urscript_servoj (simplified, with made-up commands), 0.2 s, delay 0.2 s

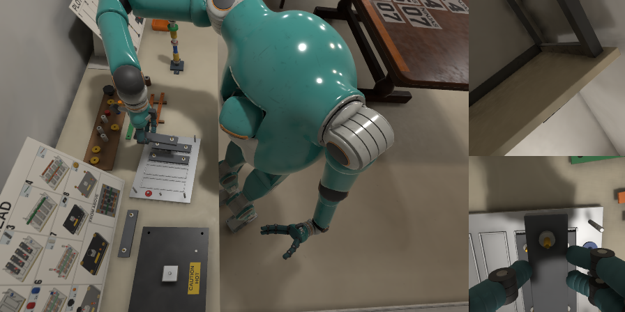R joints 76 63 -71 127 -101 84 27, 354 -169 873, 0 0 -100, -59 -81 -1, 27, tips 0 -21 145, 12 23 146, -12 23 147. L joints -11 5 36 24 -42 104 -107, 102 322 610, 97 -19 14, 7 81 58, 126, tips 0 75 145, 12 -74 147, -12 -74 147. Torso joints 470. Base. Camera 413 315 1544, -35 -36 -86, -84 53 12
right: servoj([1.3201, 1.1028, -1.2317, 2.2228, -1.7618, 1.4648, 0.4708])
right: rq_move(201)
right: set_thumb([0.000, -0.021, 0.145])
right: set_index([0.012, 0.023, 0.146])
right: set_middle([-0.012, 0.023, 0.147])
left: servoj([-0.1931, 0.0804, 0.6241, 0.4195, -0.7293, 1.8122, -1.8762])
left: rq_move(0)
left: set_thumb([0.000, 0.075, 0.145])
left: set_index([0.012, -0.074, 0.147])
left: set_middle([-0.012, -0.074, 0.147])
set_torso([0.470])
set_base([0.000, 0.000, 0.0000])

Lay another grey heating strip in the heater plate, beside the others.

right: servoj([1.3211, 1.1013, -1.2313, 2.2216, -1.7594, 1.4660, 0.4717])
right: rq_move(231)
right: set_thumb([0.000, -0.007, 0.140])
right: set_index([0.012, 0.012, 0.143])
right: set_middle([-0.012, 0.010, 0.142])
left: servoj([-0.1885, 0.0847, 0.6244, 0.4073, -0.7292, 1.8170, -1.8792])
set_base([0.006, 0.031, 0.0023])
